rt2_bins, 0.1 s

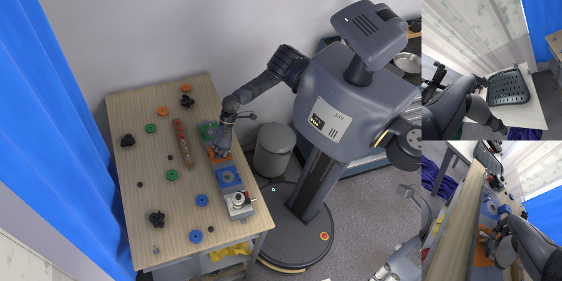R 275 -304 29, 15 -15 -98, 72 70 0, 0, tips 18 37 106, 19 54 108, 7 44 68, -10 40 60, -21 40 54. L 380 360 400, 0 0 -100, -100 0 0, 96, tips 15 12 123, 21 -106 124, 4 -106 125, -13 -107 122, -28 -104 102. Base. Camera 809 235 1199, -38 -43 -82, -75 66 0

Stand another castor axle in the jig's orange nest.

0 128 129 134 128 128 128 255 128 128 128 128 128 128 128 128 128 128 128 128 128 128 128 128 128 128 128 128 128 0 128 128 128 128 128 128 128 128 128 128 128 128 128 128 128 128 128 128
